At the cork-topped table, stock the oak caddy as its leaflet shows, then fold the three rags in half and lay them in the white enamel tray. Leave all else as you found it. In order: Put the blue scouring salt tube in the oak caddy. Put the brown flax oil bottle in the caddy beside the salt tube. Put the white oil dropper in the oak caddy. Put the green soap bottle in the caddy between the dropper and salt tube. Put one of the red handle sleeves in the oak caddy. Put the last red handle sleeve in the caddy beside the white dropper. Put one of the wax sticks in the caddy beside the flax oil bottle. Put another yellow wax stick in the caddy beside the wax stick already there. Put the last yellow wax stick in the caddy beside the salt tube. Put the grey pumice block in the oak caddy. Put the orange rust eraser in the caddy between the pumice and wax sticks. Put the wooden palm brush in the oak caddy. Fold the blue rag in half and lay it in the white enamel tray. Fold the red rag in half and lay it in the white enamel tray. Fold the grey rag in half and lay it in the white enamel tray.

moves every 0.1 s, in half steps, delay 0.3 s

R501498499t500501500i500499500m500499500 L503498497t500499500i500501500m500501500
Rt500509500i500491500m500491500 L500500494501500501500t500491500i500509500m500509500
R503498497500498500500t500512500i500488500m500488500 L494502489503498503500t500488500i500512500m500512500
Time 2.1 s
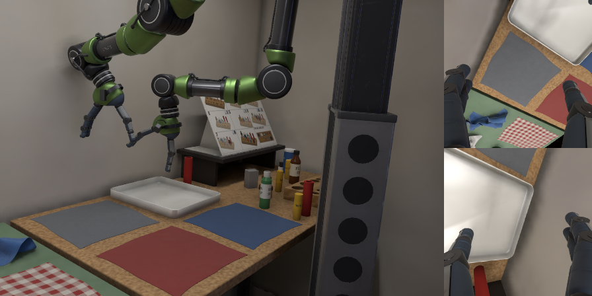C511 R446571564453588509414452516126t500425646i512573647m488573647e542505546 L420551534500600500598500482126t500575645i512426647m488426647e467468485

R504496496501494501500t500511500i500489500m500489500 L485506473504496504500t500489500i500511500m500511500
R506494497503488503500t500510499i500490499m500490499 L473512459506494509500t500489500i500511500m500511500
R507492496504484501500t500511500i500489500m500489500 L460516439508492511500t500489500i500511500m500511500
R509490497506480503500t500511500i500489500m500489500 L450520418510488516500t500489500i500511500m500511500
R510488496506476503500t500504500i500499500m500499500 L444520401511486520500t500489500i500511500m500511500
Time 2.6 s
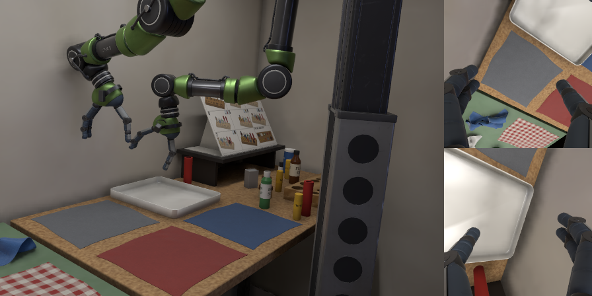C511 R446571564452588508414452514106t500438646i512561647m488561647e543505546 L419552532499600501599502483107t500563646i512439647m488439647e468471482

R510490496506474503500t500507500i500495500m500495500 L446520391511484520500t500489500i500511500m500511500
R513490496507474501500t500503500 L452516385510484518500t500489500i500511500m500511500
R513488496508474503500t500504500 L457514382507484518500t500497500i500502500m500502500
R514488497507474501500t500501500i500499500m500499500 L464510378507482518500t500489498i500508499m500508499
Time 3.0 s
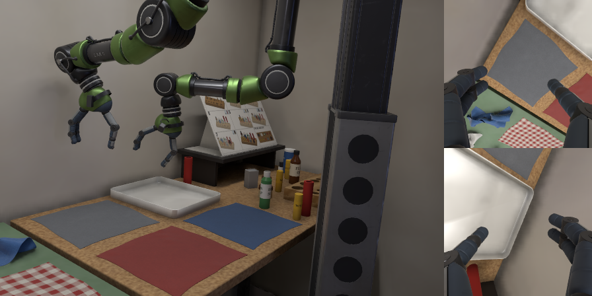C511 R447570564450587504413450503086t500448646i512552647m488552647e545505546 L410555519490599506599511490080t500549646i512452647m488452647e471481470

R514488497507472501500t500511499i500493500m500493500 L471508377504482518500t500498500i500502500m500502500
R516488499507472501500t500502500i500498500m500498500 L478504375504482518500t500489498i500509499m500509499
R517490497507472501500t500507500i500494500m500494500 L483504374503482517500t500502500i500501500m500501500
R517490497507474501500t500496500i500501500m500501500 L488502374501482516500i500499500m500499500
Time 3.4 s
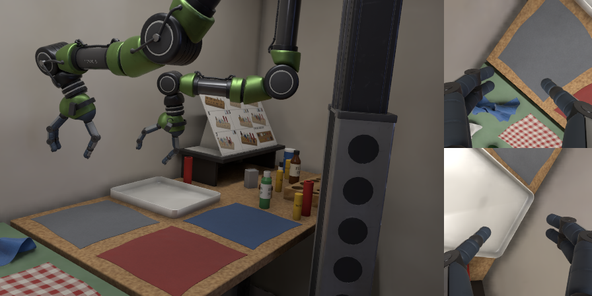C511 R449568563449586500415450488079t500452646i512548647m488548647e548505545 L403557500479597509598521500061t500538645i512461646m488461646e477489458

R517490497507474499500 L494500374500480514500
R518490499507474499500 L500498374500480514500
R518488499507474499500 L505498374500480514500
R520488500507474499500 L511496374498480513500
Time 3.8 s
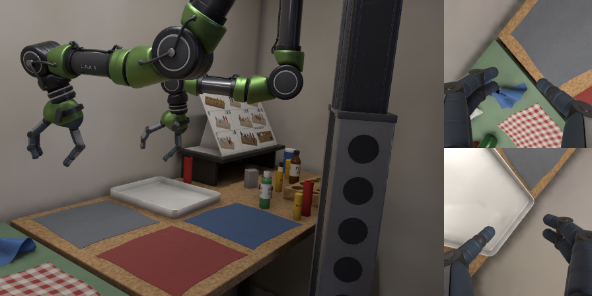C511 R451566563449586495418450473070t500456646i512544647m488544647e551505545 L400558479469595508595530510058t500538645i512463646m488463646e484495448

R521488499509474497500 L515496376497480511500
R523488500509474497500 L521494376497480511500
R523490500509474497500 L525494377497480511500
R523490500509474497500 L532494379496478510500
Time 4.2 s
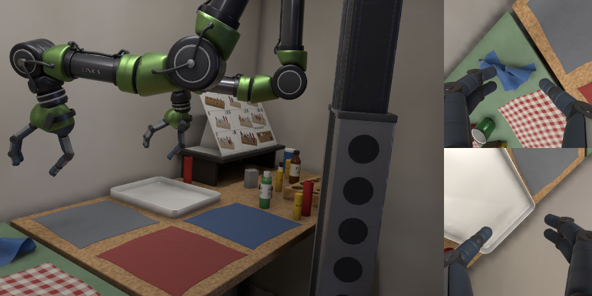C511 R454565563451587491423452459074t500454645i512545647m488545647e553505544 L400558459462592505591537521060t500539645i512462646m488462646e492499441

R523488500509474497500 L536494380497478508500
R524490502510474496500 L542494383496478507500
R525488503509474494500 L546492384496478507500
R525490503509474494500 L551492386493476507500
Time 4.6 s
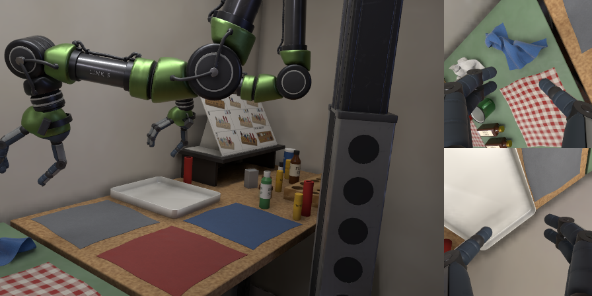C511 R458563563454588488429455446074t500454645i512545647m488545647e556504544 L404557439456590499585542530060t500539645i512462646m488462646e501502436

R525488503509476494500 L556492386494476506500
R527488504509476494500 L560494390494476506500
R528488503509476494500 L565494392494476506500
R528488506510474493500 L570494397493476504500
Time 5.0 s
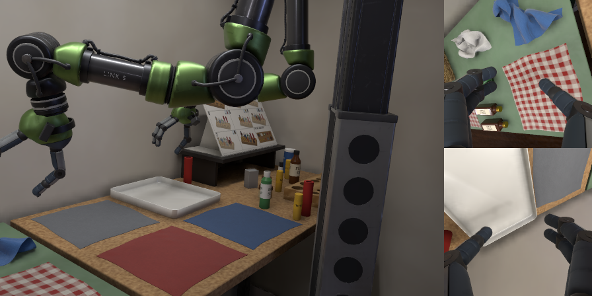C511 R462561563458590486437460434074t500454645i512545647m488545647e559504543 L411556420453588491579546540060t500539645i512462646m488462646e509504434

R528488506510474493500 L574494399493474504500
R530488507509476492500 L577494402493474501500
R530488507509476492500 L581496406493474501500
R530488507509476492500 L586496410494472500500
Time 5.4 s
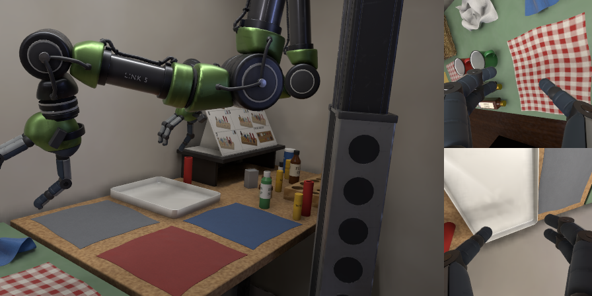C511 R466559564464592485447467422074t500454645i512545647m488545647e562504543 L423555400453586481571550550060t500539645i512462646m488462646e517505434

R530488507511476492500 L591496413494472500500
R531486509510476490500 L595496417494472500500
R532486510510476490500 L598498420494472500500
R532486510510476490500 L601498426496472499500
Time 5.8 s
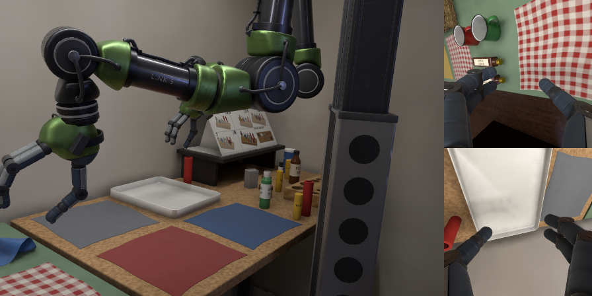C511 R471558565471594485457473414074t500454645i512545647m488545647e565503542 L437554384456585472562552558060t500539645i512462646m488462646e523505436

R532486510510476490500 L604500432496472499500
R532486510510478490500 L608500439496470496500
R534484512511478489500 L611502442496470496500
R532484513510478487500 L614502447496468496500
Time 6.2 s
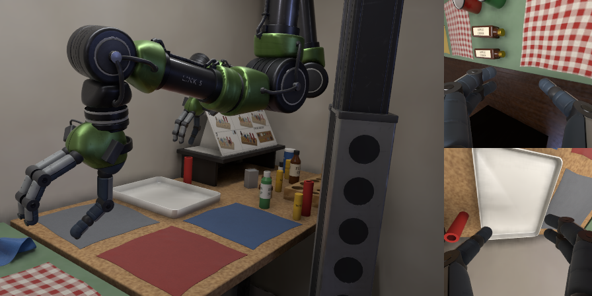C511 R475556567477596487466480408074t500454645i512545647m488545647e568502542 L451554373460584465554553565060t500539645i512462646m488462646e528505440

R532484513510478487500 L616504453497468497500
R532482513510478487500 L618504460499468496500
R534482514510478487500 L619506464499468496500
R534482514510478487500 L620506471499468493500
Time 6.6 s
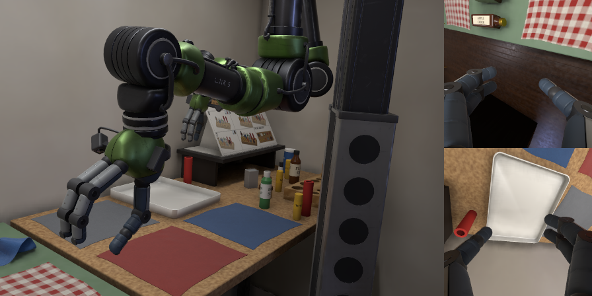C511 R481553568484598490477487404074t500454645i512545647m488545647e570502541 L469554364468584457543553573060t500539645i512462646m488462646e530505445

R532482516511478486500 L623510477500468494500
R531482514510480487500 L613508484500470494500
R527484513509484489500 L599508490500472494500
R521488510506488492500 L575506496501478496500
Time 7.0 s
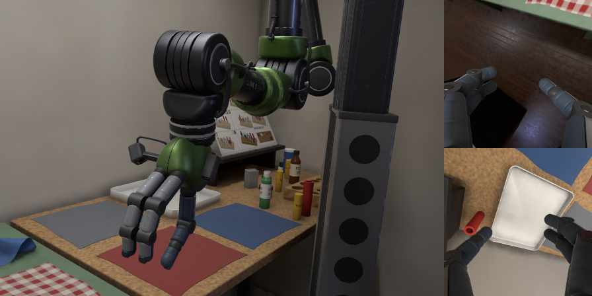C511 R486551571492600495489494401074t500454645i512545647m488545647e573501541 L489555358478585452531553579060t500539645i512462646m488462646e530504450

R515492507504492493500 L552504499500484497500
R508494506504494496500 L531504500
hold
hold
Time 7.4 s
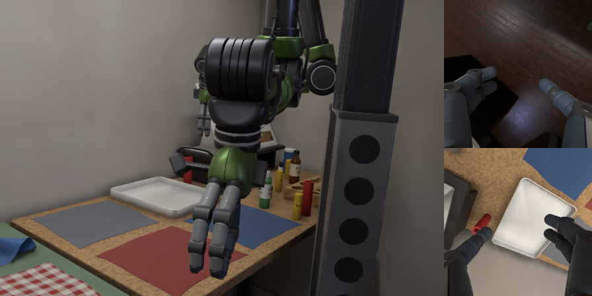C511 R490548573499600499498499400074t500454645i512545647m488545647e575500540 L504557356487586450520552583060t500539645i512462646m488462646e529504453

hold
hold
B498499496
B493498484
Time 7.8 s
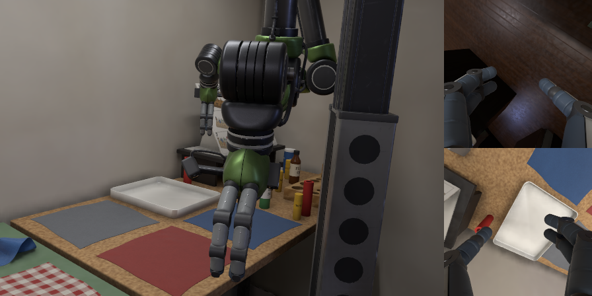C511 R491548574500600500500500400074t500454645i512545647m488545647e575500540 L507557356489586449518552584060t500539645i512462646m488462646e529504454

R503500500 B486496469
B480495454
R510498502499500501500 B474493442
B470492433
B468492428
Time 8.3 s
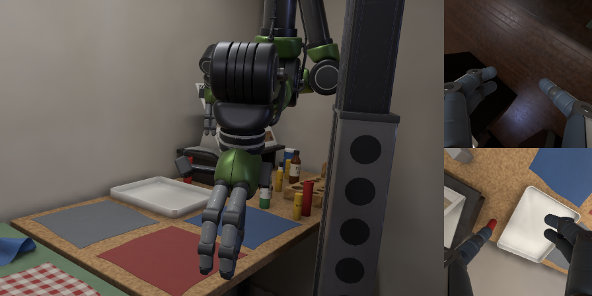C511 R500548577501600500493501400074t500454645i512545647m488545647e585500539 L502558360486586450524552582060t500539645i512462646m488462646e531504456

B468492427
B469492431
B472493438
B477494447
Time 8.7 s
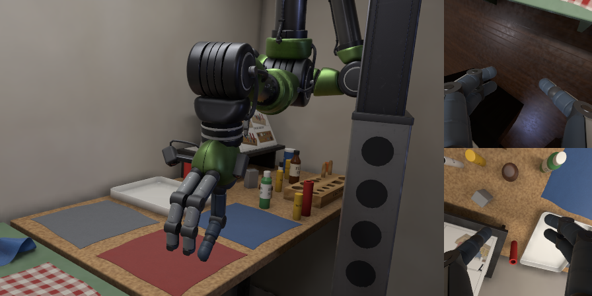C511 R537548588500600500471500404074t500454645i512545647m488545647e608500532 L491557375475585455541552575060t500539645i512462646m488462646e539504462

B483496460
B489497475
hold
hold
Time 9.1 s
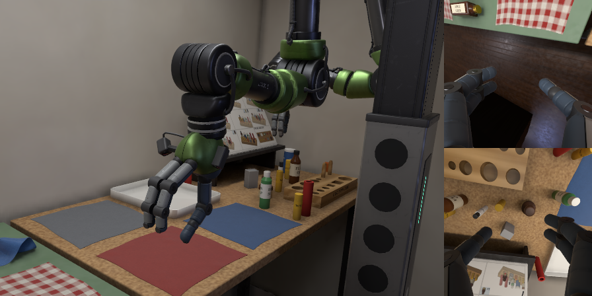C511 R562547590500600500458500409074t500454645i512545647m488545647e625500523 L485557386468586459552552568060t500539645i512462646m488462646e545504465

hold
hold
hold
L504498499
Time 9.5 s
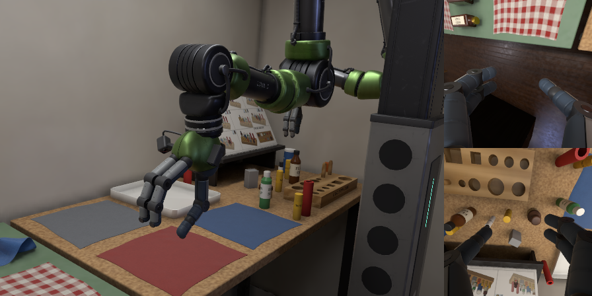C511 R566548590500600500455500411074t500454645i512545647m488545647e626500522 L483557388467586460554552566060t500539645i512462646m488462646e546504466

hold
hold
hold
hold
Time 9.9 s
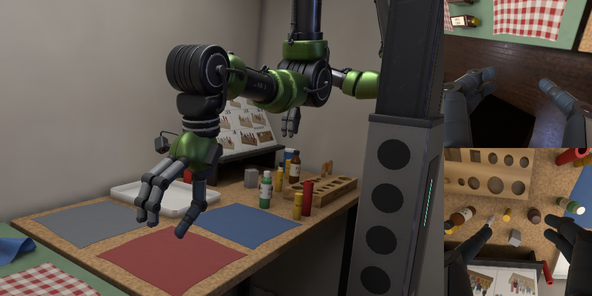C511 R566548590500600500455500411074t500454645i512545647m488545647e626500522 L483557388467586460554552567060t500539645i512462646m488462646e546504466

R501500507
R504500516
R507502530
R511504545500502500500
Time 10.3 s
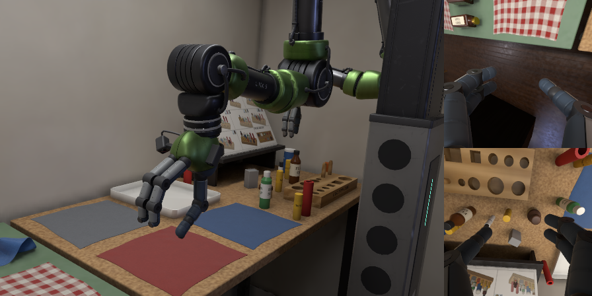C511 R566548590500600500455500411074t500454645i512545647m488545647e626500522 L483557388467586460554552567060t500539645i512462646m488462646e546504466

R514506565
R516508582500504500500t500501500i500499500m500499500
R518510592
R520510598503504500500
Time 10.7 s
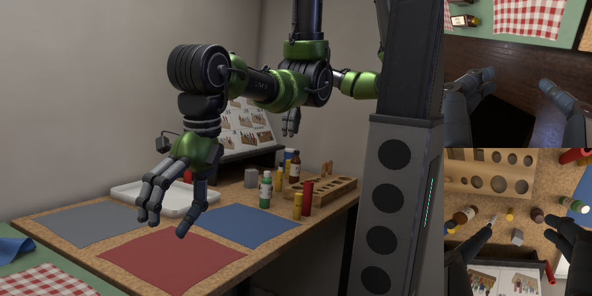C511 R567548596500600499454500411074t500454645i512545647m488545647e622501522 L483557388467586460554552567060t500539645i512462646m488462646e546504466

R520510598503504500500
R520508598501504499500t500501500
R520508598501504499500
R520508598500506500500
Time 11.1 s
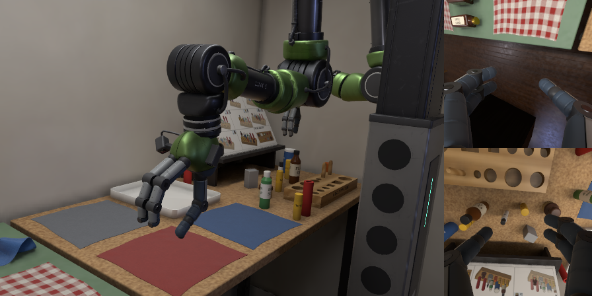C511 R570550612500600499453499412073t500454645i512545647m488545647e612504527 L483557388467586460554552567060t500539645i512462646m488462646e546504466

R520508598501506501500
R520508598503506500500t500501500
R520508598503506500500i500499500m500499500
R522510596
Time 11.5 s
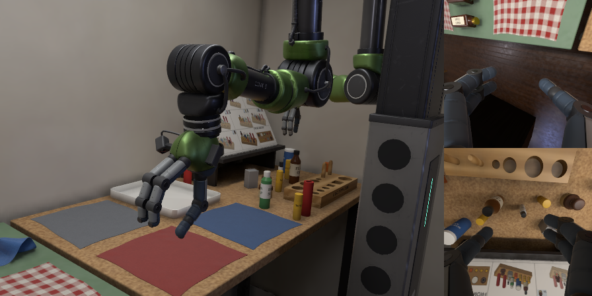C511 R572551626500600499451499413072t500455645i512545647m488545647e604505537 L483557388467586460554552567060t500539645i512462646m488462646e546504466

R522508596500506500500
R522508596501506499500t500501500
R520508598501506499500t500501500i500499500m500499500
R520508598501506499500t500500501
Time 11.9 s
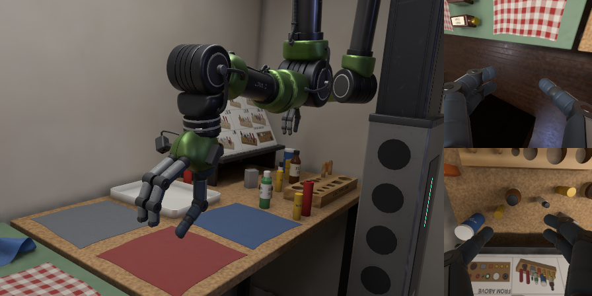C511 R575553642500600499448499415071t500456645i512544647m488544647e599505549 L483557388467586460554552567060t500539645i512462646m488462646e546504466

R522510596t500499500
R520514595501506501500
R519524591
R518536584503506500500
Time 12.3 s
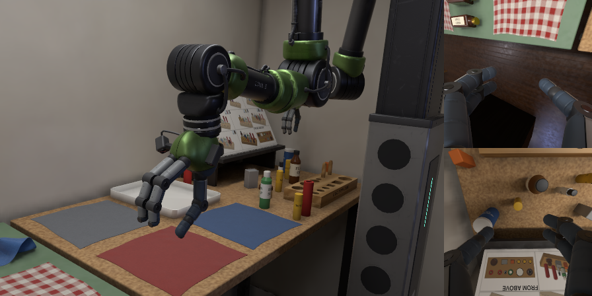C511 R578555658500600499445499416070t500456646i512543647m488543647e595502564 L483557388467586460554552567060t500539645i512462646m488462646e546504466

R516554571t500501500
R514568557501506499500
R508570537
R505564520
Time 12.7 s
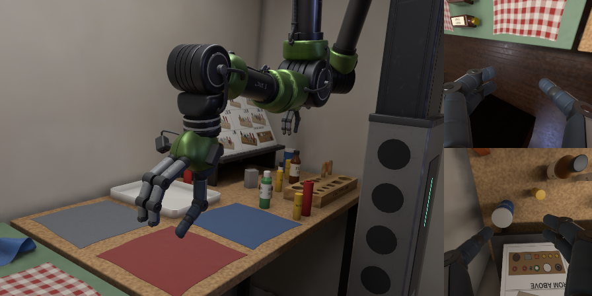C511 R581560673500600499443499418071t500455645i512543647m488543647e593498577 L483557389467586460554552566060t500539645i512462646m488462646e546504466

R503548509
R501532501
hold
hold
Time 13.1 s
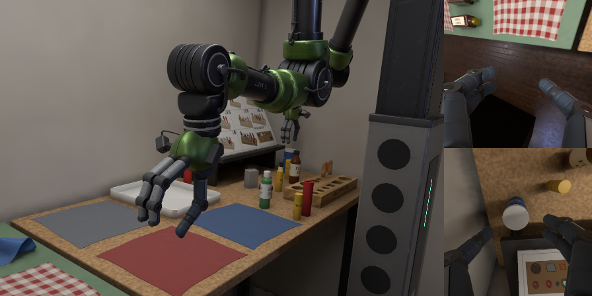C511 R582571680500600499441500419070t500456645i512543647m488543647e591494585 L483557389467586460554552566060t500539645i512462646m488462646e546504466

hold
R500500497
hold
hold
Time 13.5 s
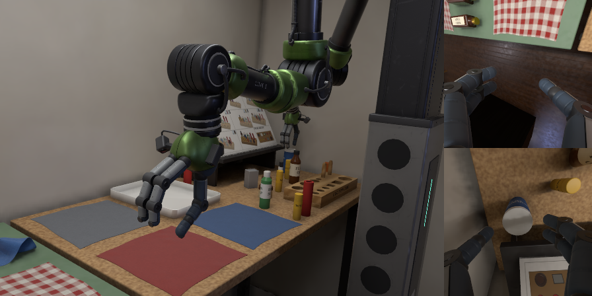C511 R583574680500600500441500419070t500456645i512543647m488543647e591493585 L483557388467586460554552566060t500539645i512462646m488462646e546504466

R501504499t500502500i500499500m500499500
R503510497t500506500i500496500m500496500
R503524497501502501500t500502500i500499500m500499500
R503534497t500506499i500495499m500495499
R501544499t500502500i500499500m500499500
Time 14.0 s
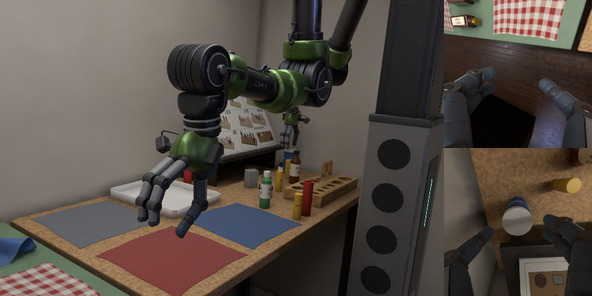C511 R582574680500600500441500419069t500457645i512543647m488543647e591493586 L483557389467586460554552566060t500539645i512462646m488462646e546504466

R503544500t500506500i500496500m500496500
R503536500t500498500i500499500m500499500
R503526497t500497500
Ri500501500m500501500
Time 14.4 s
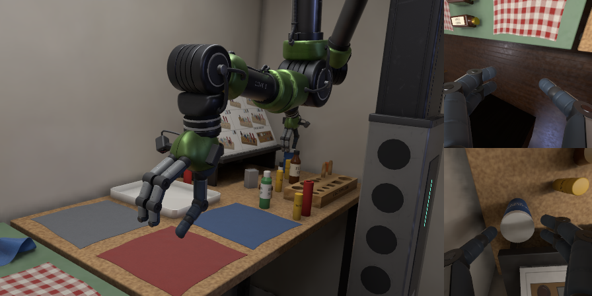C511 R583580680500600500440500420060t500462645i512540647m488540647e591492588 L483557389467586460554552566060t500539645i512462646m488462646e546504466

hold
R501500499
Rt500504500i500496500m500496500
Rt500505500i500495500m500495500
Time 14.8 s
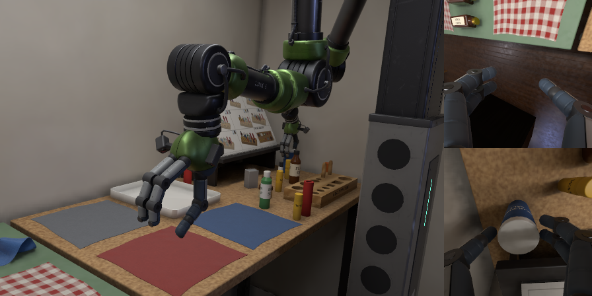C511 R583585680500600500440500420061t500460645i512539647m488539647e590490590 L483557389467586460554552566060t500539645i512462646m488462646e546504466

Rt500505500i500495500m500495500
R500498497t500505500i500495500m500495500
Rt500505500i500495500m500495500
Rt500505500i500495500m500495500
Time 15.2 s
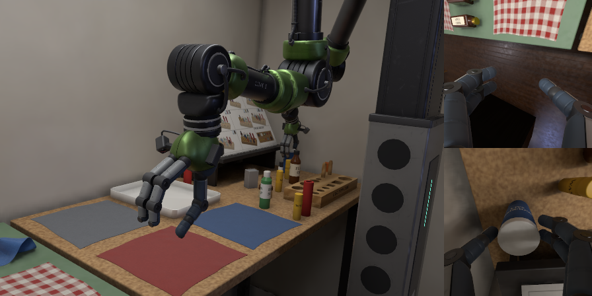C511 R583585680500600500440500420053t500465645i512534647m488534647e590490591 L483557389467586460554552566060t500539645i512462646m488462646e546504466

Rt500505500i500495500m500495500
Rt500499500i500499500m500495500
Rt500502500i500498500m500498500
Rt500508499i500494499m500495499
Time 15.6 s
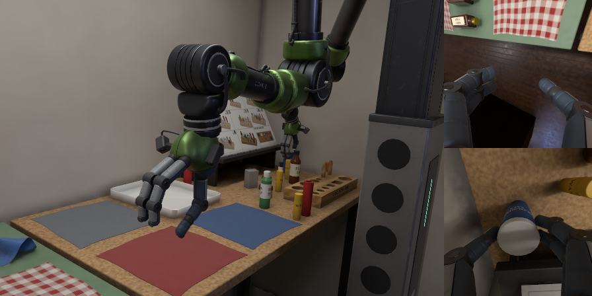C511 R583585680500600500440500420045t500467646i512531647m488529647e590490591 L483557389467586460554552566060t500539645i512462646m488462646e546504466

Rt500514497i500490498m500492498
Rt500514496i500490497m500490497
Rt500514496i500488497m500489497
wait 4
R501496496
R501494496
hold
hold
